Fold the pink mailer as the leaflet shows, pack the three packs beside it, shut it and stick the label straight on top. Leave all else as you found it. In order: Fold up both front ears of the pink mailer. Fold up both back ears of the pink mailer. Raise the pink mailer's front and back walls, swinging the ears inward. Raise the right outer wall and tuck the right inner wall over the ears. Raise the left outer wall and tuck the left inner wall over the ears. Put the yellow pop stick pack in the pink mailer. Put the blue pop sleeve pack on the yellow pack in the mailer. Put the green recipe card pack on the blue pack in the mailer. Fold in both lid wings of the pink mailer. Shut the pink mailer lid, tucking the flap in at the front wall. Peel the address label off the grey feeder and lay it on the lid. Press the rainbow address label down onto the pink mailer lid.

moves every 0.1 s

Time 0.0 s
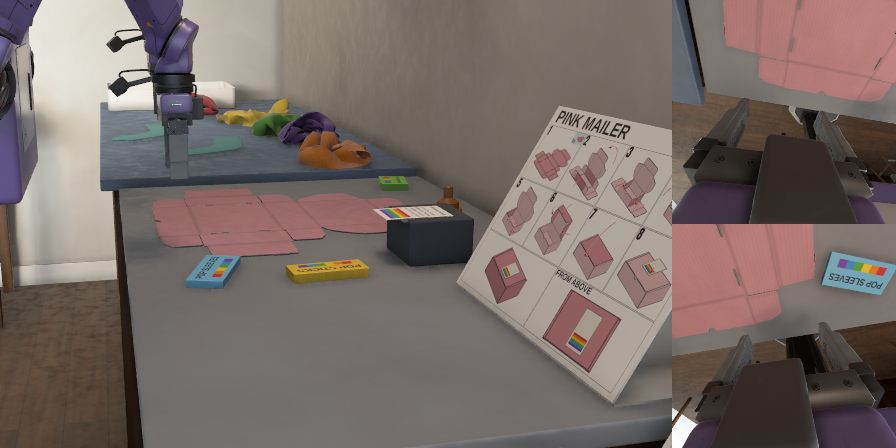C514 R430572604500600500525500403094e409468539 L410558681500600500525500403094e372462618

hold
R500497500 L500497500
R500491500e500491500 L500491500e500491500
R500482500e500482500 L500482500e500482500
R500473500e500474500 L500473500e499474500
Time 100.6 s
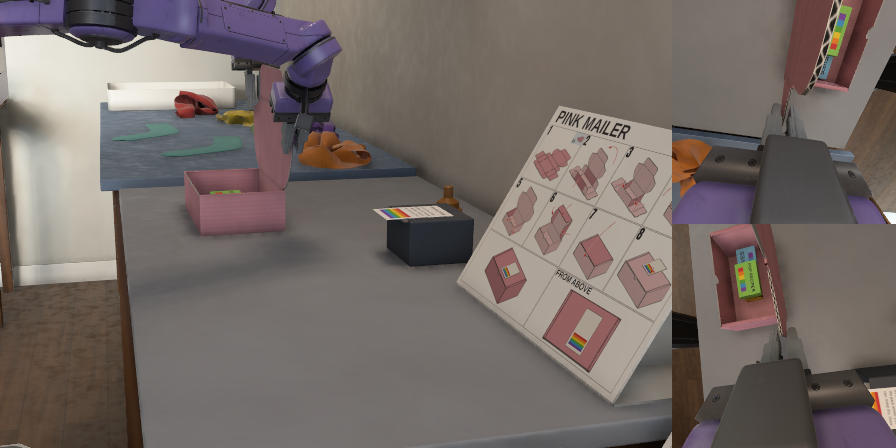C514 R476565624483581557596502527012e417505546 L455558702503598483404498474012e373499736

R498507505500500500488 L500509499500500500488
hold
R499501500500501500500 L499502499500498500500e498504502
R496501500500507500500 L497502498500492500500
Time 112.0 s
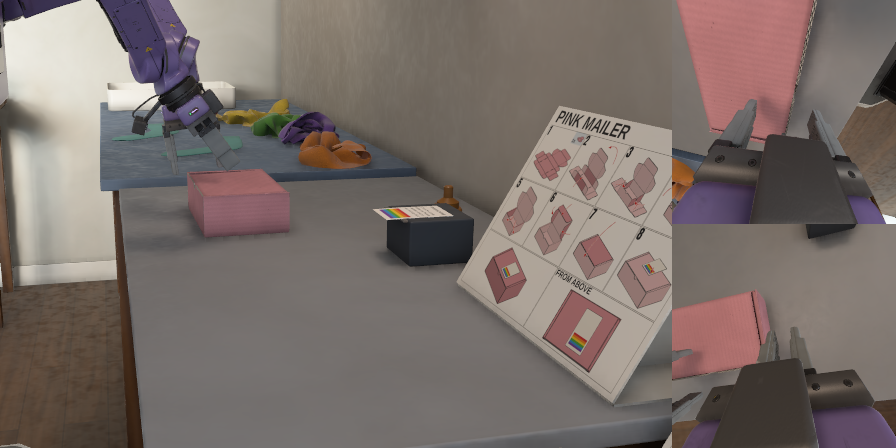C514 R452570615555582514525500403020e408478539 L430581659513599503404514476075e381486718

R498503501502500502500
R494508502503500507500
R490513505506501512500e500500500
R485517509510502517500
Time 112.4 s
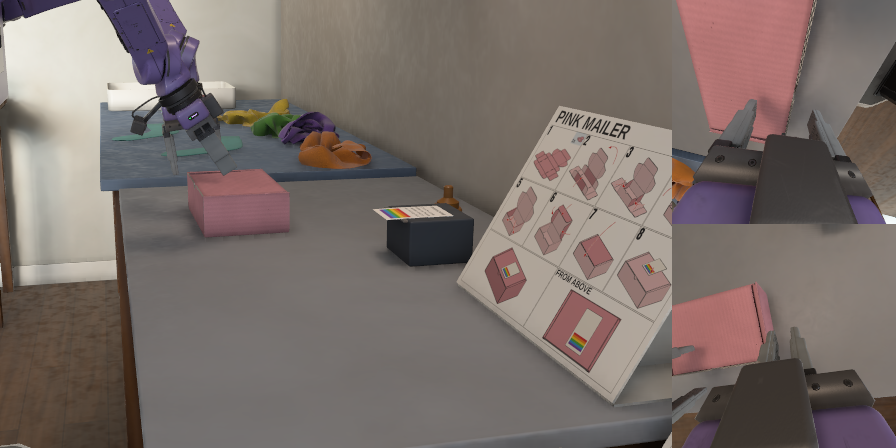C514 R450573616548586518524507403020e408479538 L430581659513599503404514476075e381486718

R482517514514503521500e500500498
R482515519519504523500e501503498
R486509525525506524500e500502498
R494501530531509522500e500505496
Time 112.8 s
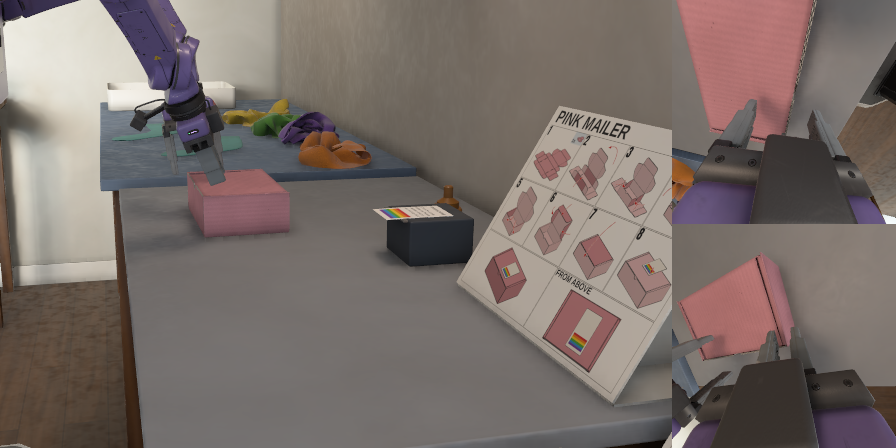C514 R444578623527589536514534407020e408480538 L430581659513599503404514476075e381485718

R507491533536512519500e500506495
R524479532539517514500e500506495
R543470526540522508500e500507494
R561464514540528501500
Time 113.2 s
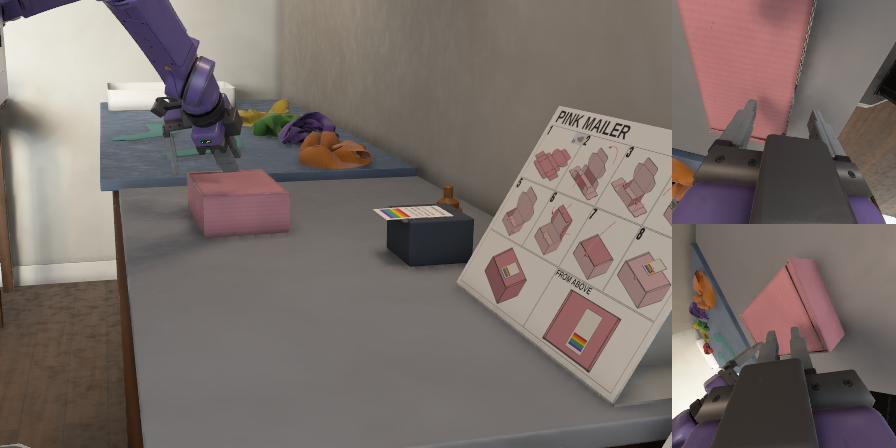C514 R452571633524570567489571430020e408481537 L430581659513599503404514476075e381486718

R577461497537534495500e500507495
R586461477533538491500e500506495
R590464458528541488500e500505496
R586469442522542486500e500505496
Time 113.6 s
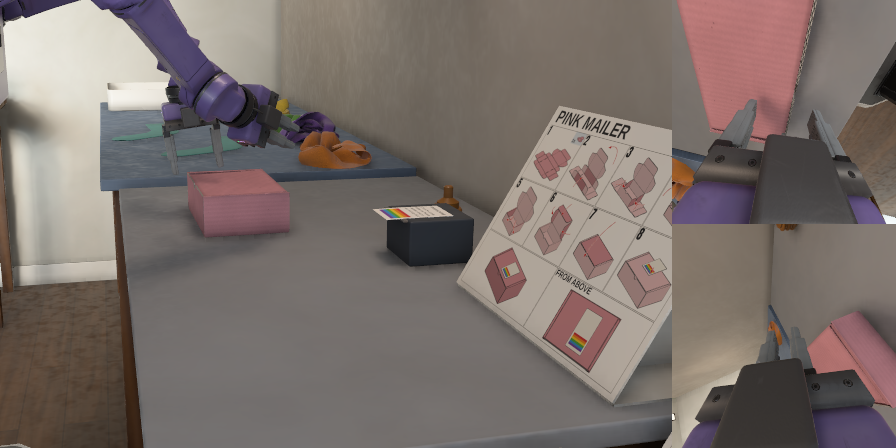C514 R480559625560539570476592469020e408484535 L430581659513599503404514476075e381485718

R577475431516542486500e500505497
R565481426511540488500e500504498
R551486428507536490500e500503498
R537490436504530492500
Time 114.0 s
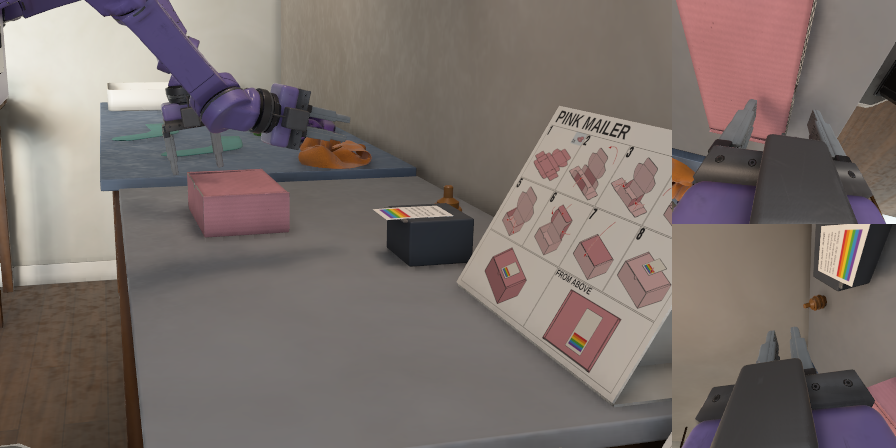C514 R499553604587523544480597490020e408485534 L430581659513599503404514476075e381486718

R525494450502523494500
R514497466501515497500
R507498483
hold
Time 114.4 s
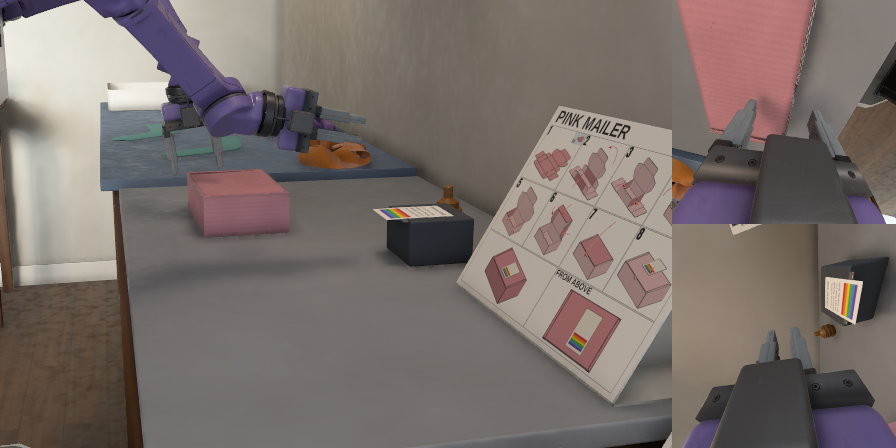C514 R506551591595518525483598495020e408485534 L430581659513599503404514476075e381486718

R501499499500501499500
R500500500
hold
hold
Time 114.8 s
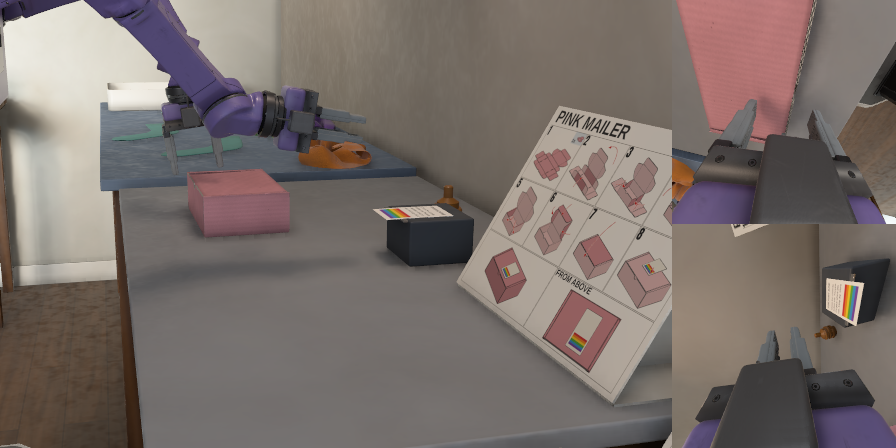C514 R506551590595517524484599496020e408486534 L430581659513599503404514476075e381486718

R499515500500500500510
R499528500
R499532500
R500524501
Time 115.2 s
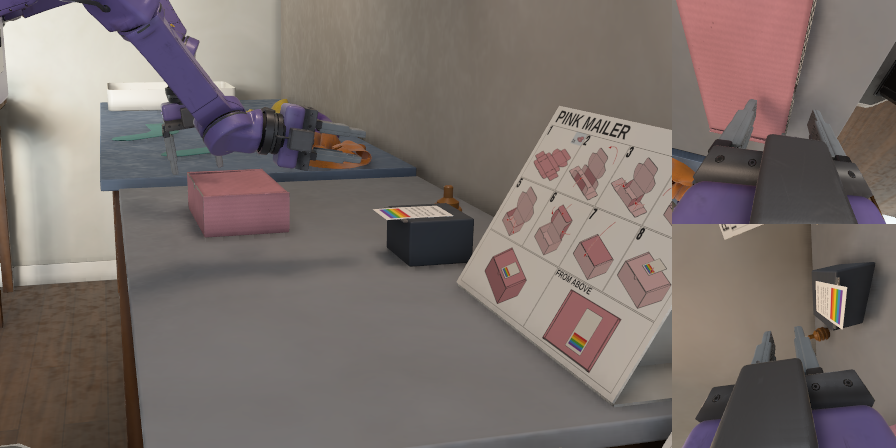C514 R506559590595517524484599496030e410489536 L430581659513599503404514476075e381486718

R500513501
hold
hold
hold
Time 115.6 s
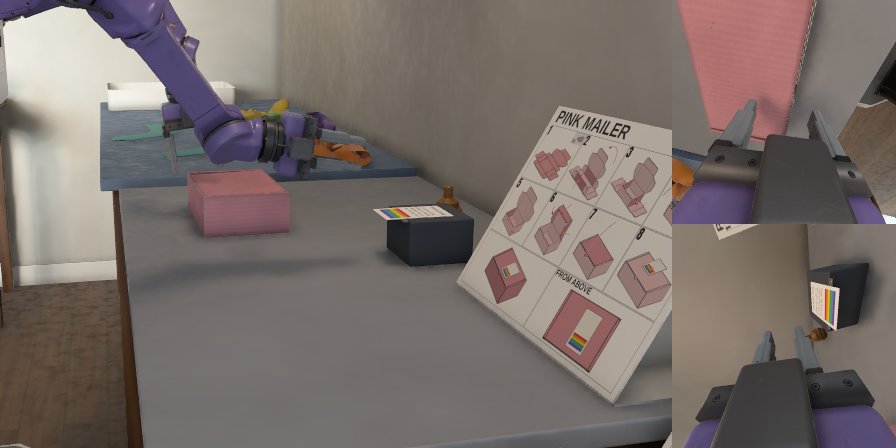C514 R506561590595517524484599496030e411491537 L430581659513599503404514476075e381486718

hold
R503520500
R505540500
R507558501
R509559502
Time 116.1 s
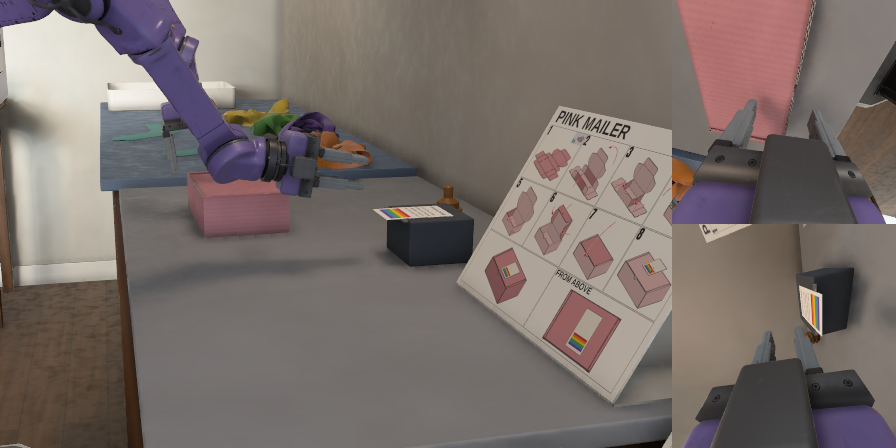C514 R507571590595517524484599496030e415498541 L430581659513599503404514476075e381486718

R512549503
R515535504
R520519506500501500500
R522509507
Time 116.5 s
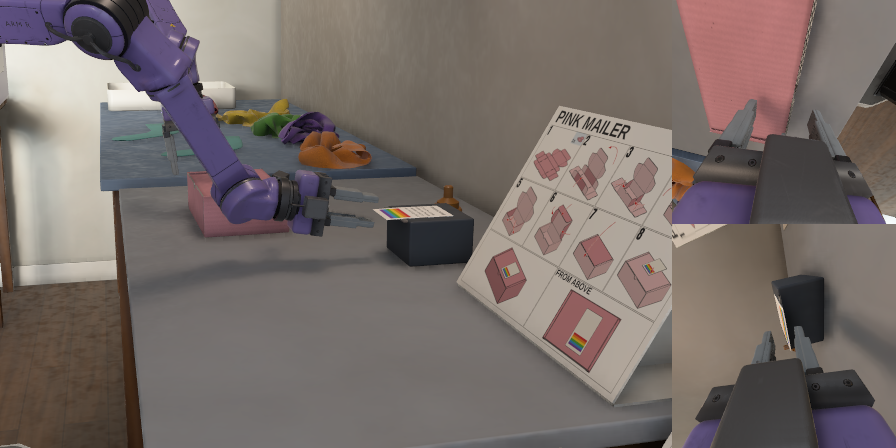C514 R512585591596517524484599496030e418509549 L430581659513599503404514476075e381486718

R519502506
R513500504500500501500
R507499501
hold
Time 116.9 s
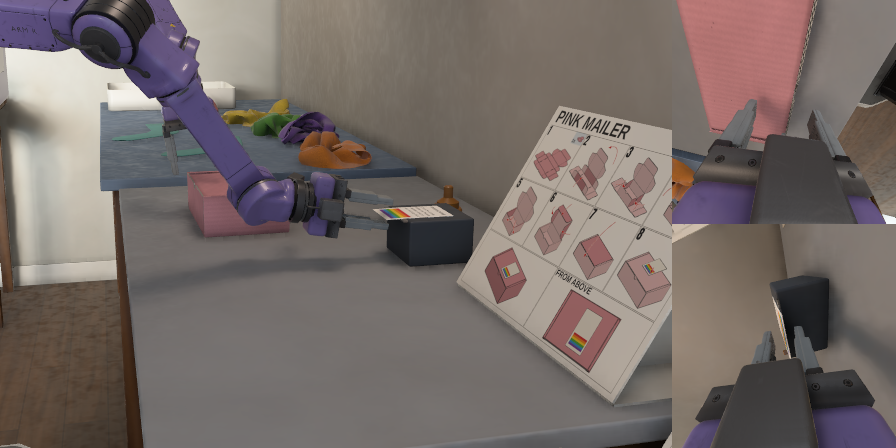C514 R518586593596517524483598496030e419511552 L430581659513599503404514476075e381486718

hold
R500500500500500500470
hold
hold
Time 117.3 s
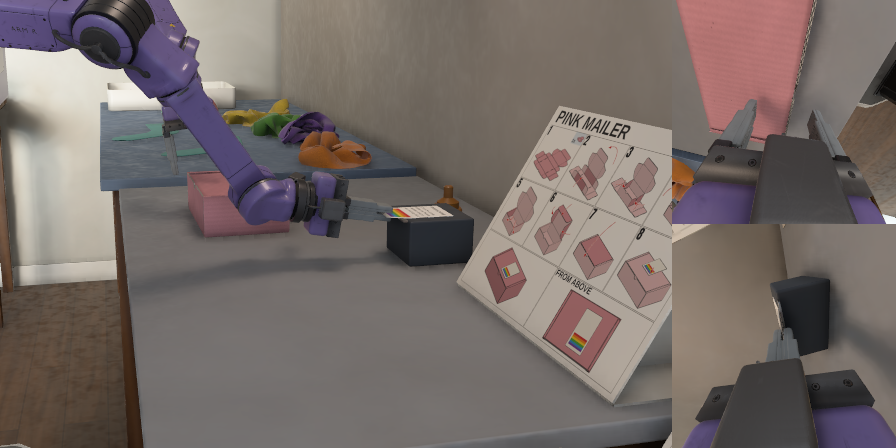C514 R518585593596517524483598496002e419511552 L430581659513599503404514476075e381486718

hold
hold
hold
R494501499 L499486516e490495516
R487499497 L498474532e480489529
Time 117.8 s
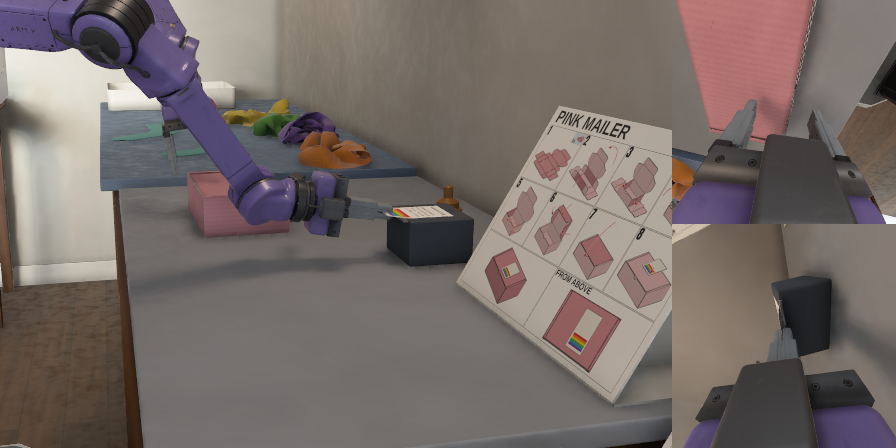C514 R518585593596517524484599496000e419511552 L430581659513599503404514476075e380485718

R476495494 L496469551e470487542
R464489492 L493476560e466492544
R459476490 L491483565e464498544
R463463490 L491488564e463501541
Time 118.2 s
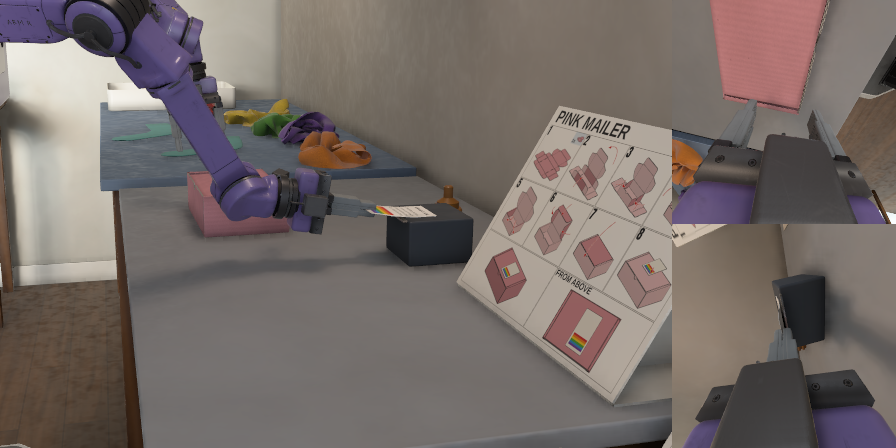C514 R509582591596517524483598496000e417506546 L429572678513599503404514476075e370482733

R475453493 L495493552e471503531
R481452499 L501495534500500501460
R474462516 L512488506500499503460
R462478533 L524478482499499504460
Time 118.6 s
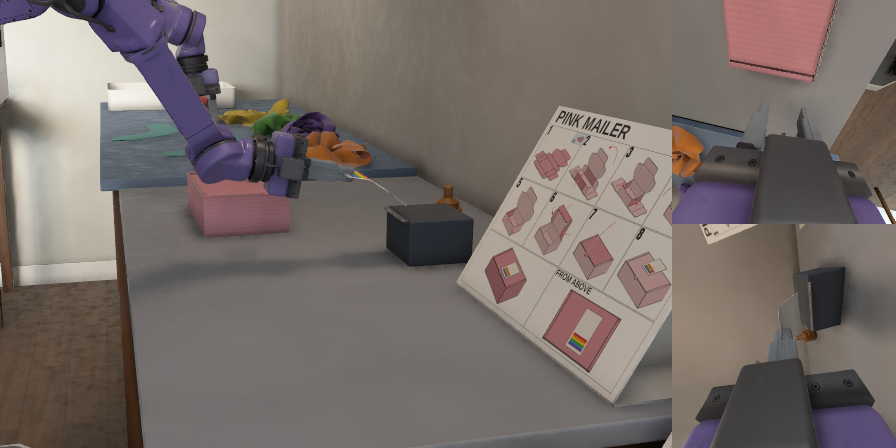C514 R502569590596518524483598496000e412494537 L428570692513599503404513476043e362483741

R451492547e505492515 L537474463499499504465
R449498552500499500500 L544478455499499505500
R448501554 L547484452499499505500e541506447
R448500555 L548488451499499505500e540513443
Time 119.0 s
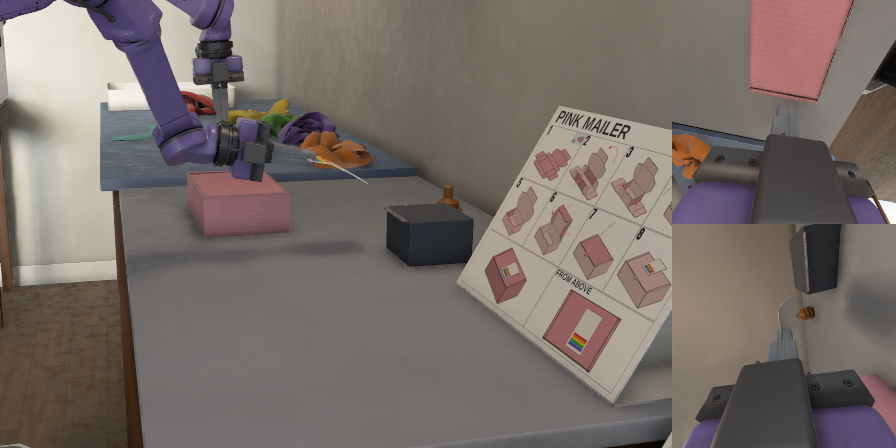C514 R485565607595518524483598496000e414491543 L442561679506600502404507474000e374481726

R446500555 L547495450498499504500
R446499554500499499500 L545501452498499504500
R447500554 L534509464
R448501553 L521513477499500502500
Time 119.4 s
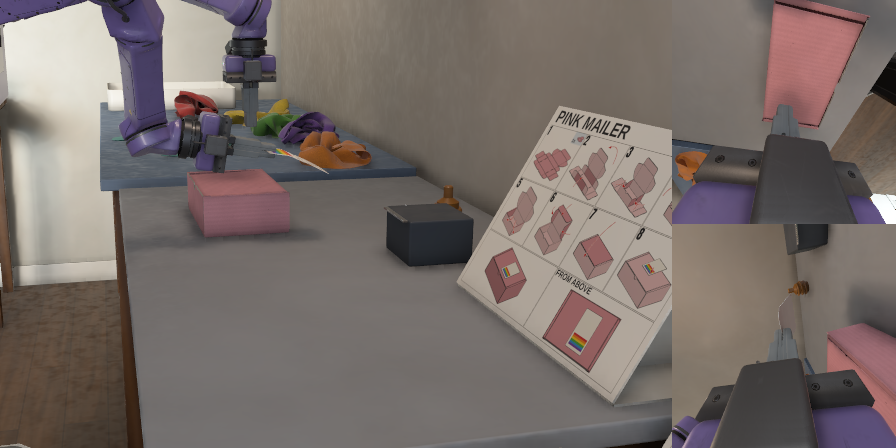C514 R467565625595517525483598496000e419491558 L456561663501600500404501473000e386489706

R447502554500499500500 L509511491
R446503555
R446505555
R449507551500499500500 L500500500
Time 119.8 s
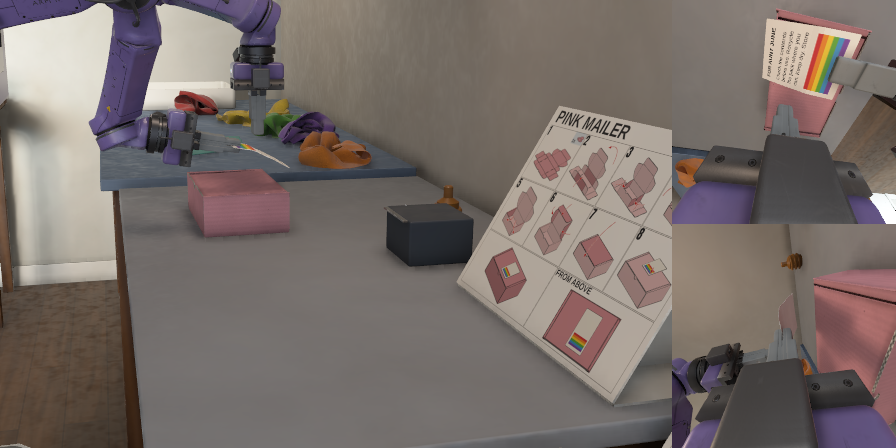C514 R450566644595517526483598495000e420494579 L459563661500600500404500473000e387492702

R460510539
R474511526
R488508513
R495504505
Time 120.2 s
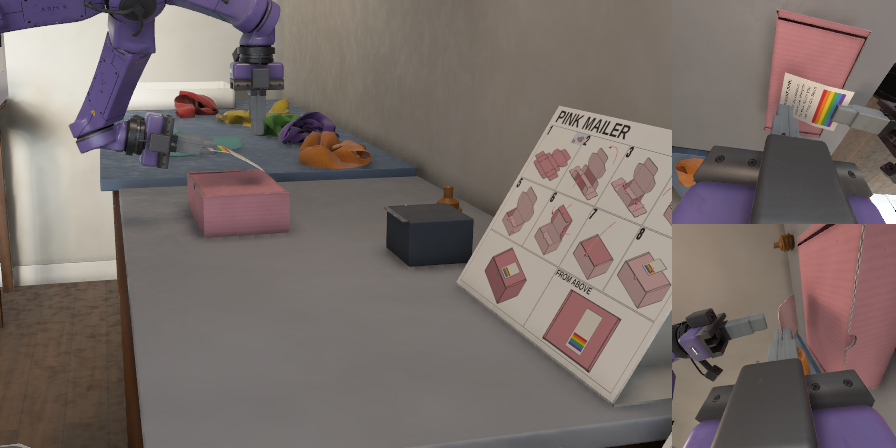C514 R439569654595517526483598495000e417498593 L459563661500600500404500473000e387492702

hold
hold
hold
R502510501500501500500 L501515500
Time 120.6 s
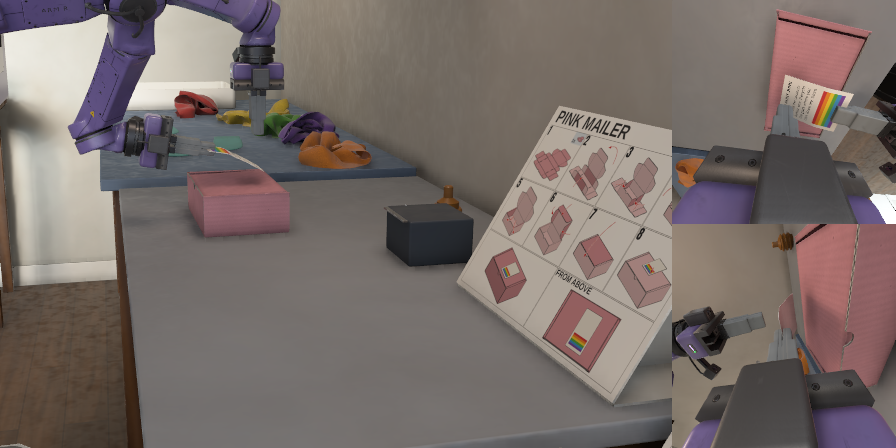C514 R439570655595517527483598495000e417498593 L459563660500600500404500473000e387492702

R503521502 L501530500500499500500
R502531502 L501545500e505525497
R501533501 L501547500e504526497
R499525499 L500544500e504525496
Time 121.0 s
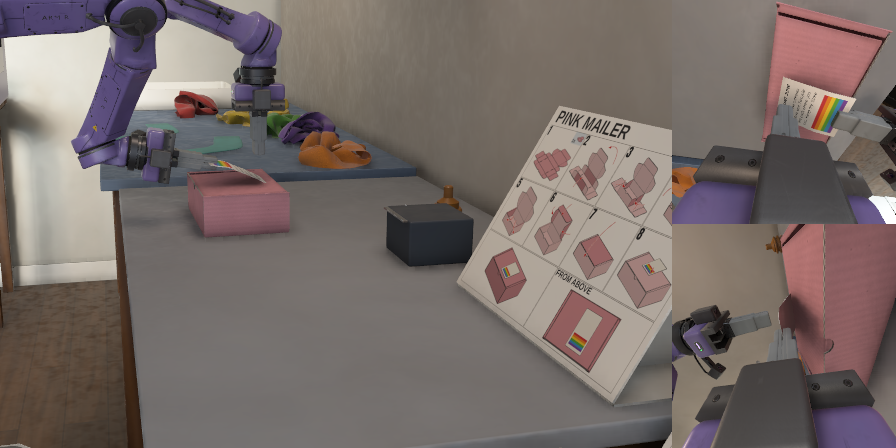C514 R439578655595517526483599495000e417504596 L459575660500600500404500473000e389498701

R499515499 L500536500e503522496
L500527500e501516497
R499502500500500500510 L500520500
R499500500500500500509 L500511500
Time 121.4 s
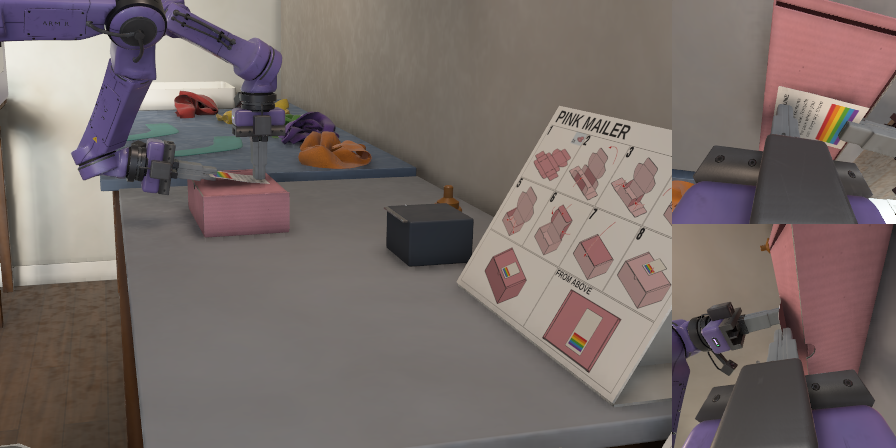C514 R439582655595517526483599495004e416507597 L459586661500600500404500473000e389504699

R500500500
hold
R500500500500500500503
R492498497
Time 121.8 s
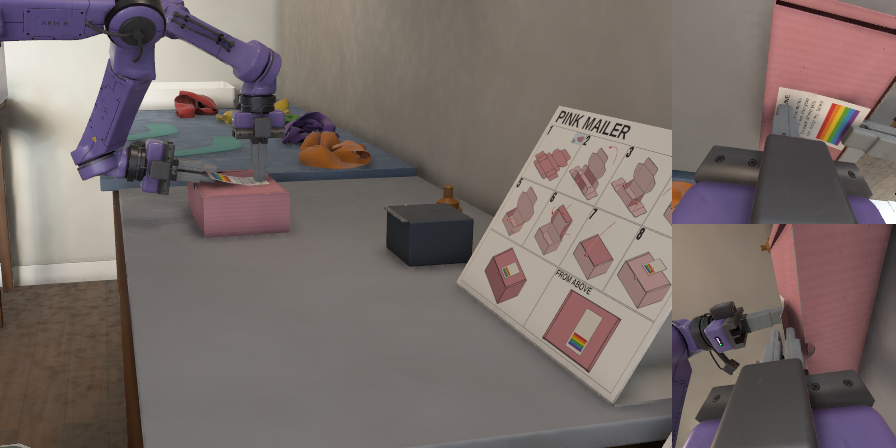C514 R439582655595517526484599496009e416507597 L459586661501600500404501473000e389505699

R481497494
R471498491
R467502489
R476511492
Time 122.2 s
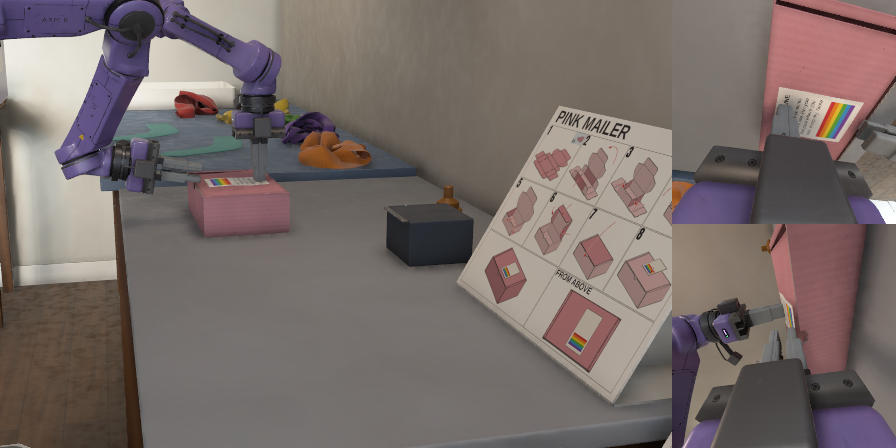C514 R431581653595517526483599496012e414505602 L459586661501600500404501473000e389505699

R489519495e495516509 Le500503500
R500521499
R505518501 L498504499
R505510501 L492505497
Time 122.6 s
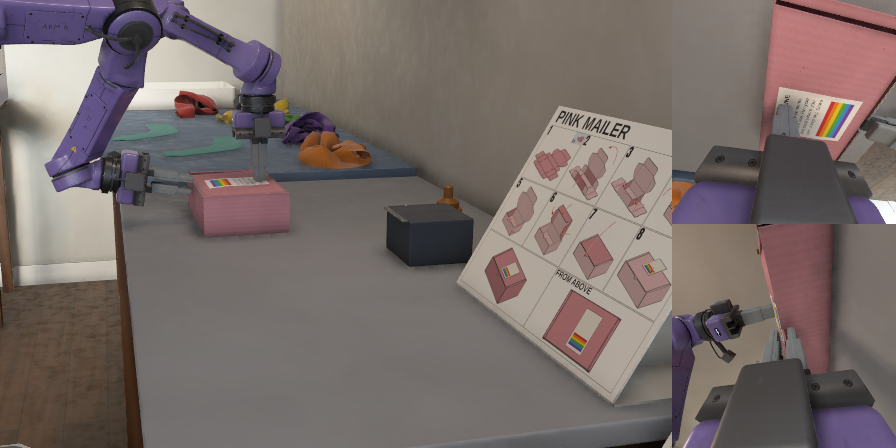C514 R428587652595517526484599496012e413510604 L459586661501600500404501473000e389505700

R503505501 L484505495
L476506493
L472506492
L475506493
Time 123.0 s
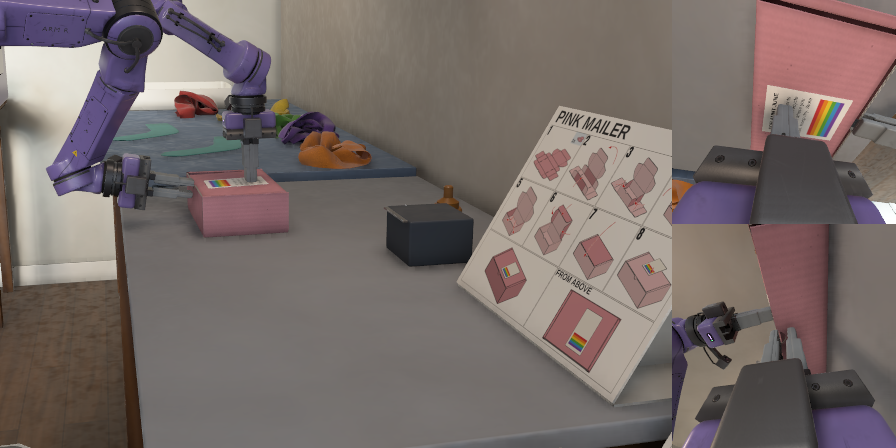C514 R428588652595517526484599496012e413511604 L454586659502600500404502473000e389501703

L481506494
L487506496
L490506497
L490506497
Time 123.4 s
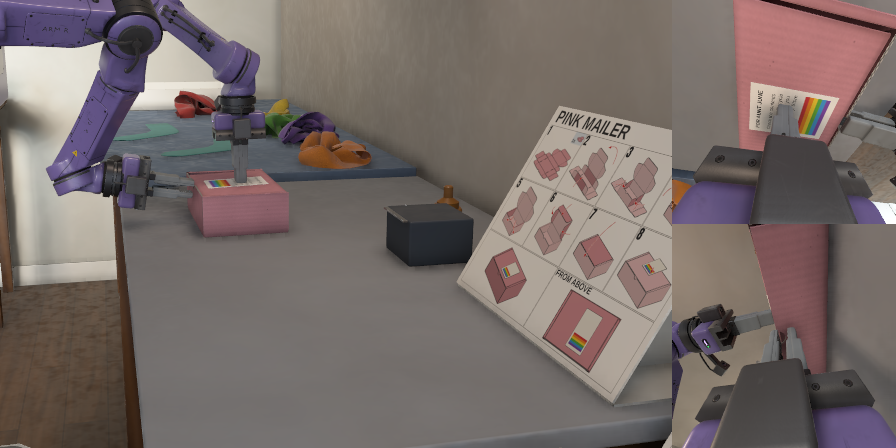C514 R428588652595517526484599496012e413511604 L450586658502600501404502473000e388498705

L488506496
L480506494
L472506492
L466506490e496490510
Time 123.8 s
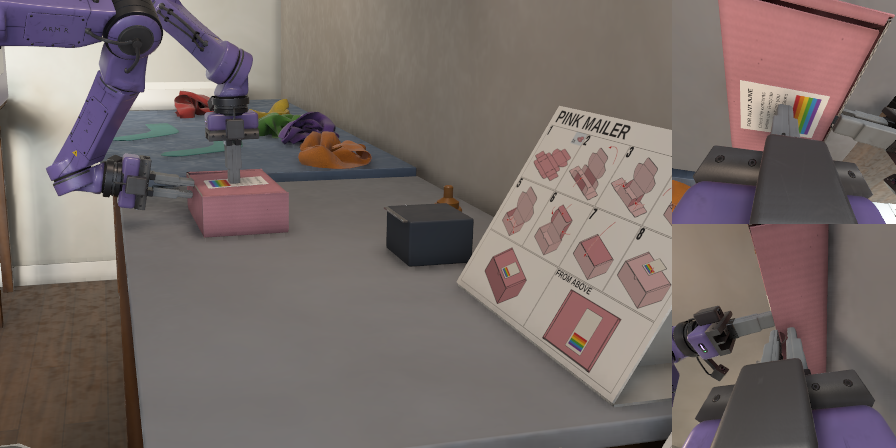C514 R428588652595517526484599496012e413511604 L446586657502600500404502473000e387496706

L466506490e497491508
L474506493e498496507
hold
hold
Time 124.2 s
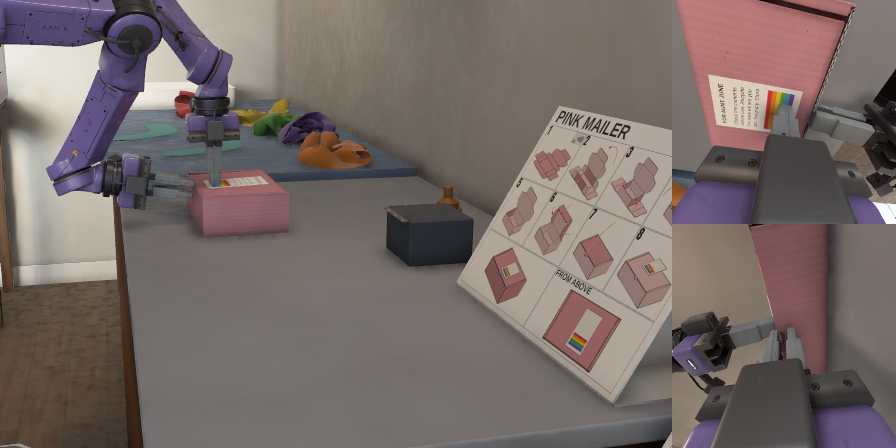C514 R428588652595517526484599496012e413511604 L438587655502600501404503473000e386493709

hold
R499482489499501503538 L494487503499500503540
R497463477498501506500 L493469509499500502540
R500447465497501510500 L493454522500500501538
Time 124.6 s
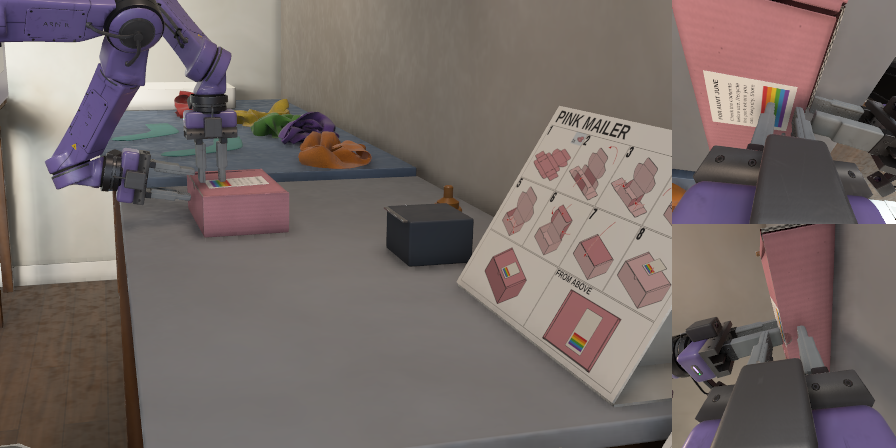C514 R428586650595518525482598495038e414506602 L437585655501600500404501473027e385491710

R506443460496501514500 L489452532e478472532
R513442458495500516500 L486454540
R514445461496500517500 L486456542
R510460473497499512500 L487456544
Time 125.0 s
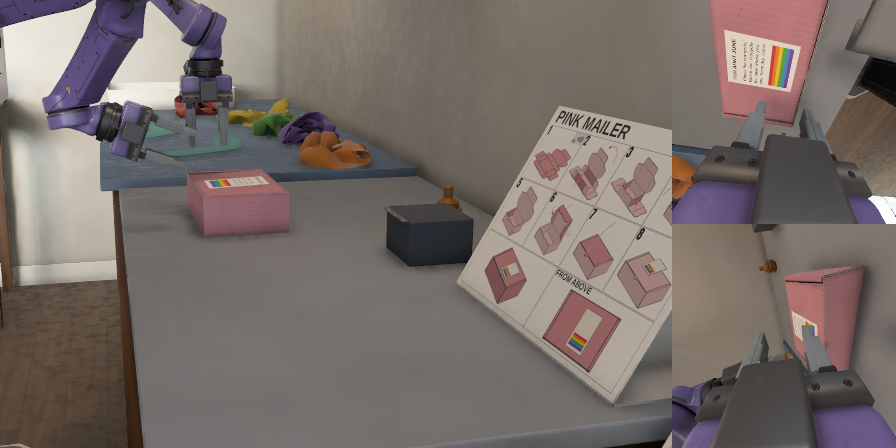C514 R431565636590537523464593490050e419489573 L434568667501600500404501473050e377481721

R504478486 L487459541
L490470530
L495484518
hold
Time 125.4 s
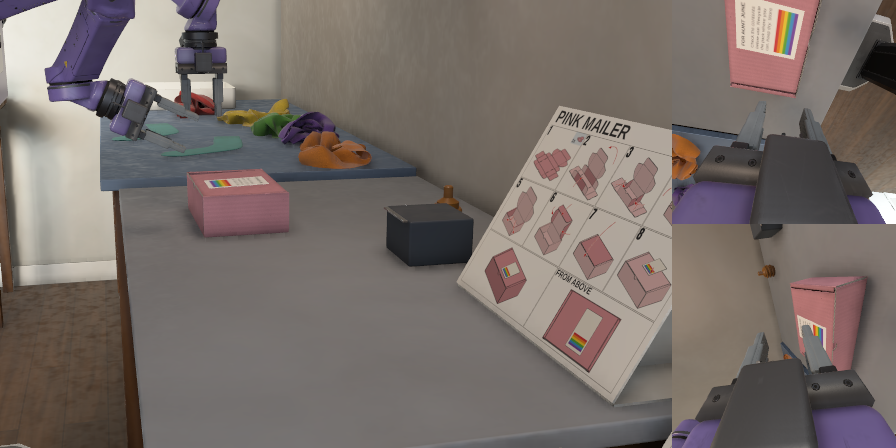C514 R432559632587542524459591488050e418485561 L430557677501600500404501473050e369476729

hold
hold
hold
hold
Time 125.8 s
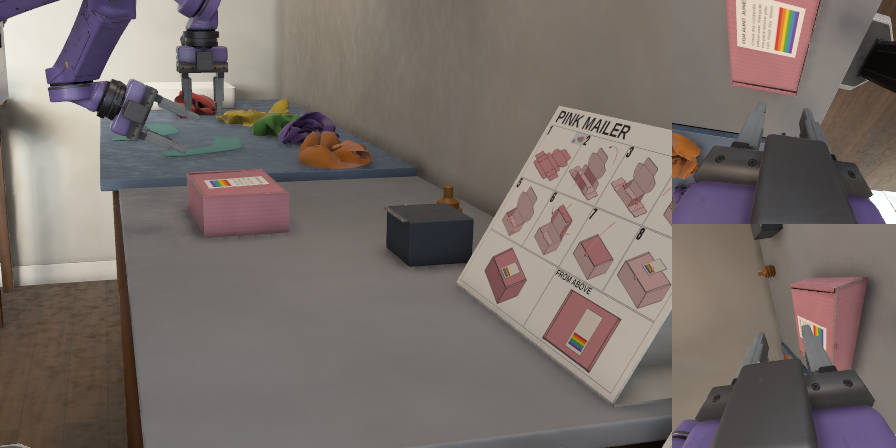C514 R432560632588542523459591489050e418485562 L430557678500600500404500473050e369476729

hold
hold
L499500500
L499500500
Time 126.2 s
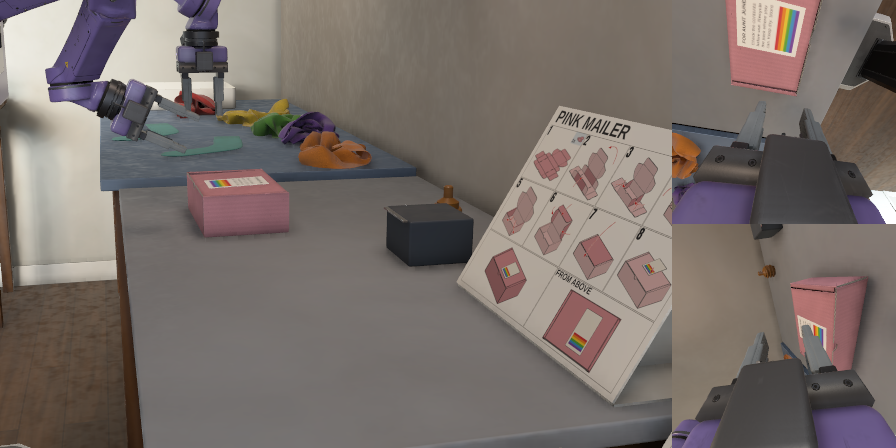C514 R432560632588542523459591489050e418485562 L430557678500600500404500473050e369476729

hold
hold
hold
hold
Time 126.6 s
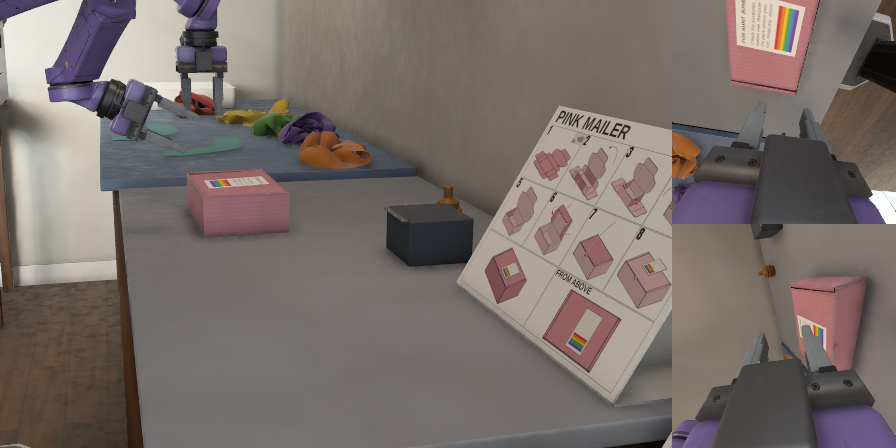C514 R432560632588542523459591489050e418485562 L430557679500600500404500473050e369476730

hold
hold
hold
hold
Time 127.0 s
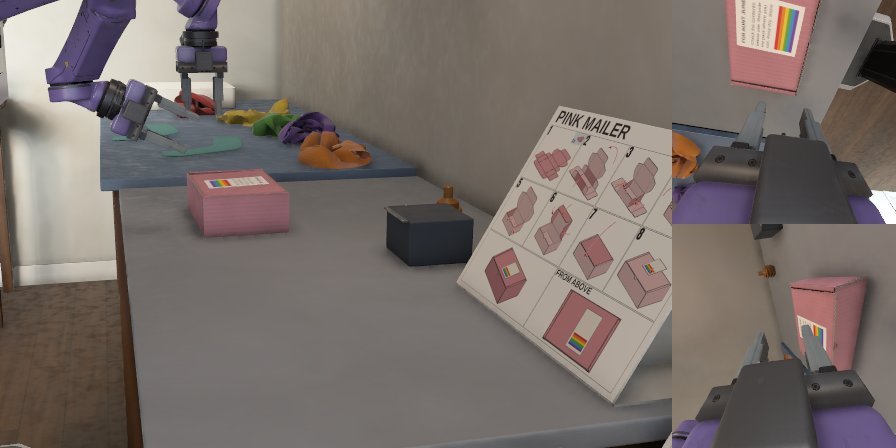C514 R432560632588542523459591489050e418485562 L430557679500600500404500473050e369476730

hold
hold
hold
hold
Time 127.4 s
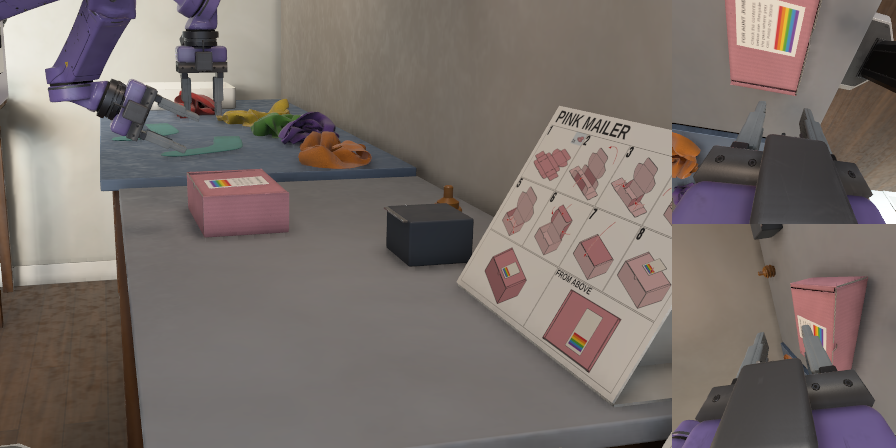C514 R432560632588542523459591489050e418485562 L430557679500600500404500473050e369476730

done
